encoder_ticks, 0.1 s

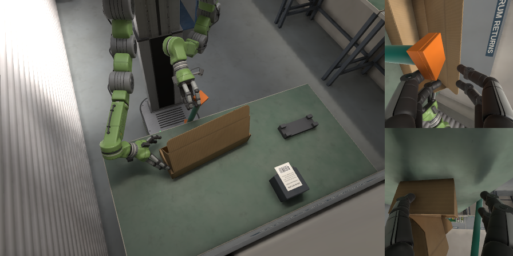R joints 21 29 29 34 95 -133 -146, 598 -213 920, 3 74 -68, -100 0 -5, 126, tips 18 -74 146, 18 70 147, -18 70 146, -18 -95 134. L joints -46 -24 70 85 -11 -98 -117, 531 -37 1132, 88 1 -47, 47 1 88, 31, tips 18 23 146, 18 -24 147, -18 -23 147, -18 23 147. Torso joints 733. Base. Camera 1030 -273 1936, -43 21 -88, 36 93 4
2290,2374,2383,2437,3133,533,391,126,18,-74,146,18,70,147,-18,70,146,-18,-95,134,1529,1775,2844,3018,1928,935,721,31,18,23,146,18,-24,147,-18,-23,147,-18,23,147,733,0,0,2048

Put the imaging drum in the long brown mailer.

2279,2403,2354,2409,3114,536,393,120,18,-70,146,18,65,147,-18,64,146,-18,-86,138,1535,1779,2845,3014,1936,936,717,28,18,23,146,18,-21,146,-18,-23,147,-18,23,147,732,0,0,2048
